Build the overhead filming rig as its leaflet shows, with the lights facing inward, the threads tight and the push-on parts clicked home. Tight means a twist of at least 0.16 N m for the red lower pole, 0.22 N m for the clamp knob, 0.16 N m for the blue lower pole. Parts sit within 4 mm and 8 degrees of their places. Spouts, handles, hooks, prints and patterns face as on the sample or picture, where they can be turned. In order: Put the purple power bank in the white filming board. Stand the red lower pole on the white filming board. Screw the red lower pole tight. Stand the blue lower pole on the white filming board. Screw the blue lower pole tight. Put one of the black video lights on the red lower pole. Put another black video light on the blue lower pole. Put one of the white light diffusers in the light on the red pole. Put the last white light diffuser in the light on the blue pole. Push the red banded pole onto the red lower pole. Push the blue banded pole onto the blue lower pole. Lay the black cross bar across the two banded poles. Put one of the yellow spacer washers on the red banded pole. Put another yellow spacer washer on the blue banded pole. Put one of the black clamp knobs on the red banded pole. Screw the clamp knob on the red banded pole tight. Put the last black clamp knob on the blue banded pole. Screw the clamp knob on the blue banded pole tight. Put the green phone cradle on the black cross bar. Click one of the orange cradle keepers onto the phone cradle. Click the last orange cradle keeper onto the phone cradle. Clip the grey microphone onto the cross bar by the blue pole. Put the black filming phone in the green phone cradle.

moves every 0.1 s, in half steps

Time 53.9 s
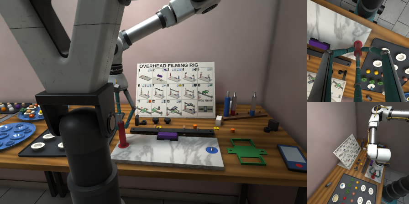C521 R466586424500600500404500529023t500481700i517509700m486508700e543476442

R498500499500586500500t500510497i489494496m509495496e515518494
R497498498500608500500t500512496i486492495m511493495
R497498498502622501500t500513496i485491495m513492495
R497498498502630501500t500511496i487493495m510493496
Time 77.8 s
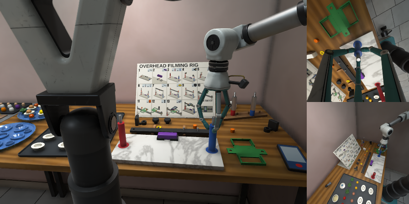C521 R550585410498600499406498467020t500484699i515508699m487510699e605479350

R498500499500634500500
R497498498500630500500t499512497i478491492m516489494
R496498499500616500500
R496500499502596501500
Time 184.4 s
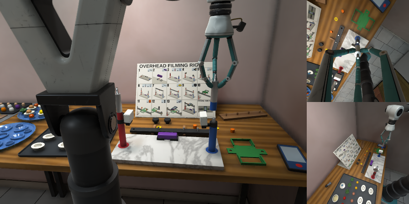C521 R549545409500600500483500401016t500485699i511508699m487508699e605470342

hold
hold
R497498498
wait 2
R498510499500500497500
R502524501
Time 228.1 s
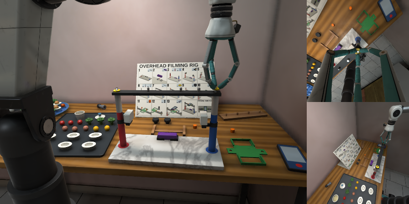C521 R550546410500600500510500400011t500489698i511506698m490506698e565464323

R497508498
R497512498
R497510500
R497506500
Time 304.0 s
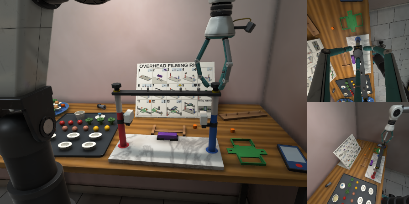C521 R550545410500600500433500426041t500473700i523514700m477514699e565466322

R496498499500368500500
R497498500500366500500
R497496500500366500500
R498496499500368500500e499506494
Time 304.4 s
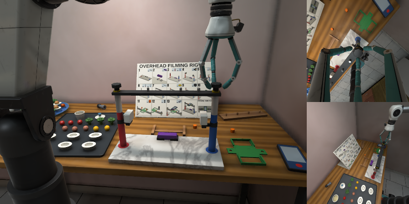C521 R550545410500600500505500400041t500473700i523514700m477514699e565467323

R497498498500368500500
R497498498500368500500
R497498498500368500500
R497496500500368500500
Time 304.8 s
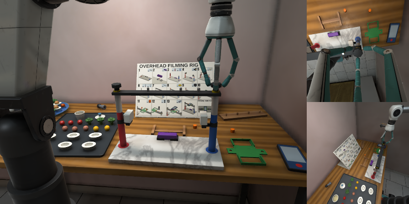C521 R550545410500600500574500432041t500473700i523514700m477514699e565467323

R498498499500368500500
R497498500500368500500e500504497
R497498498500368500500
R496496499500368500500
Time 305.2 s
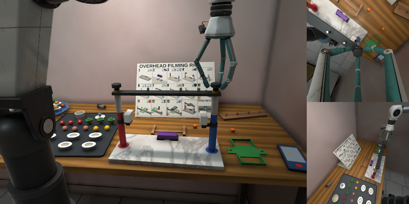C521 R550545410500600500600500504041t500473700i523514700m477514699e565467323

R497498498500368500500
R497498498500368500500e498500496
R498498499500368500500
R498496499500370500500
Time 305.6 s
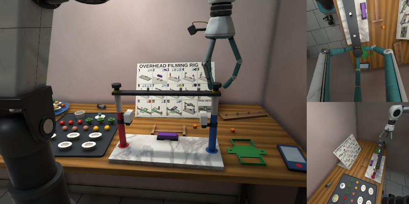C521 R550545410500600500569500573041t500473700i523514700m477514699e565467322

R498496499500384500500
R496496499500406500500e499504494
R496498499500440500500
hold
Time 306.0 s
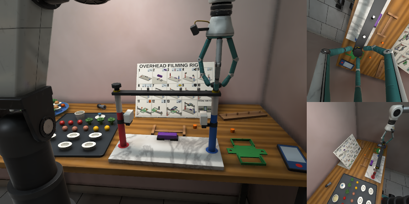C521 R550545410500600500525500597041t500473700i523514700m477514699e565467322

hold
hold
hold
Rt500503500i498498500m502499500
R498496499500504500500t500506500i496497500m504497500
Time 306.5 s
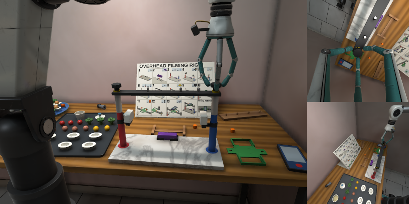C521 R549545410500600500523500597038t500475700i522513699m478513699e565468322

R498496499500508500500i496497500
R498496499500512500500t500506500i496498500m504498500
R497498498501522498500t500501500i495498500m504498500
R496498499501538498500i499500500m504498500
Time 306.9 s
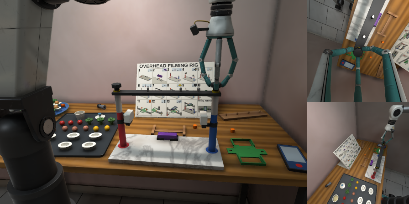C521 R550545410500600500532500595031t500478700i519510700m482511700e565467322

R496498499500562500500t500507498i493497498m505496498
R497498500500586500500t500513496i487494495m511492496
R498498499500608500500i487494495
R498498499500624500500i487494496m511491496e499502494
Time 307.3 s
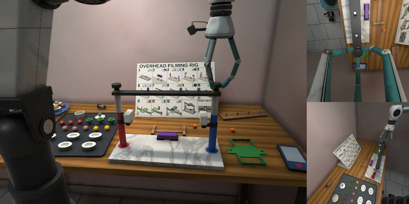C521 R549545410500600500574500567028t500480699i518510699m482511699e565467323

R498498499500634500500
R498498499500638500500i487494496m512490495
R498498499501638498500i486494496
R498498499501638498500e499502492
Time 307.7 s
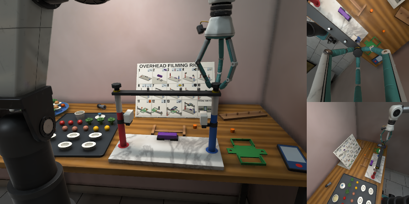C521 R550545410500600500600500493028t500480699i518510699m482511699e565467323

R497498498501638498500t500512496
R497498498502638501500i486494495m513490495
R498498499502638501500
R498496499500638500500
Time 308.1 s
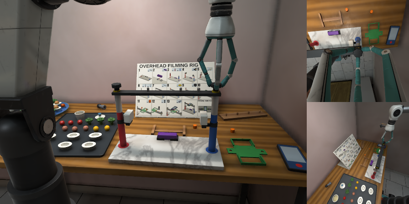C521 R550546410500600500571500430028t500480699i518510699m482511699e565467322

R497496498500638500500e499502494
R496498499500638500500
R496498499501638498500
R496498499501638498500
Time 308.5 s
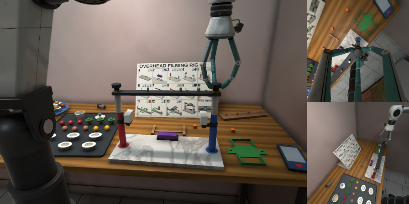C521 R550546410500600500488500401028t500480699i518510699m482511699e565467322

R496496499500638500500e500504497
R497496498500638500500
R497496498500638500500t500511497i485494495m513488495
R496498499500638500500
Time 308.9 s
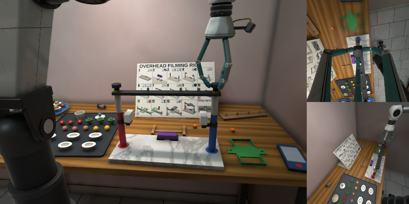C521 R550546410500600500420500440028t500480699i518510699m482511699e565467323

R496498499501638498500
R497498500501638498500e499498494
R497496500501638498500
R497496500502638501500
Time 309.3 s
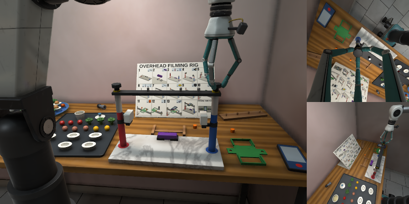C521 R550546410501600500401501517028t500480699i518510699m482510699e565467323

R497498500502638501500e498500496
R498498499500636500500t500513497i484493495m515488494
R497498500500622500500t500514496i482492494m516487493
R497498500500600500500
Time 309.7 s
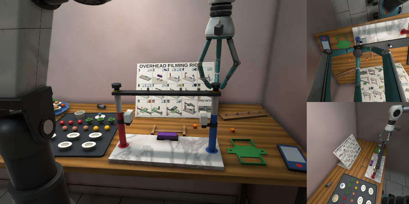C521 R550546410500600500440500580028t500480699i518510699m482510699e565466323

R497496500500564500500
hold
hold
hold
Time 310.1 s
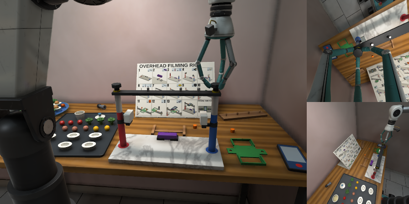C521 R549546410500600500458500591028t500480699i518510699m482510699e565466323

hold
R498498499500494500500t500511497i487494496m513491495
R498498499500484500500t500504499i496498499m504497499
R498496499500460500500t500499500i501500500m499500500e499506494
R497496500500432500500t500499500i501500500m499501500
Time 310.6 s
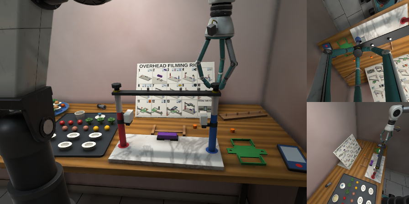C521 R550546410500600500449500586030t500479699i518511699m481511699e565466323

R497498500500404500500t500498500i502500500m499501500
R496498499500384500500t500498500i502501500m498501500
R497498498500374500500t500496500i504502500m497502500
R497498498500368500500i503501500e499504492
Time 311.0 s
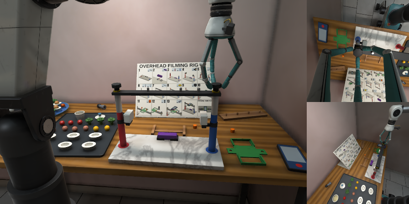C521 R550546410500600500409500541036t500475700i521512699m479512699e565466323

R497498498500368500500i502501500
R498498499500368500500
R497498500501368498500
R497496500501368498500
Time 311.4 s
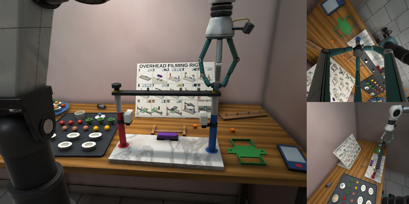C521 R550546410500600500406500465040t500474700i523513700m477513699e565467323

R497496498500368500500e498502499
R497498498498368499500
R497498498500368500500
R496498499500368500500
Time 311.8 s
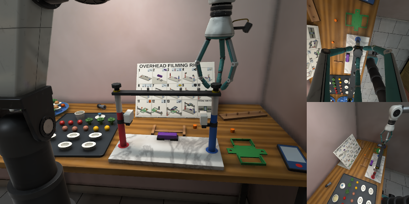C521 R550546410500600500458500409040t500474700i523513700m477513699e565467323

R497496498500368500500e498500496
R497498498500368500500
R498498499500368500500
R498498499500368500500e499506494
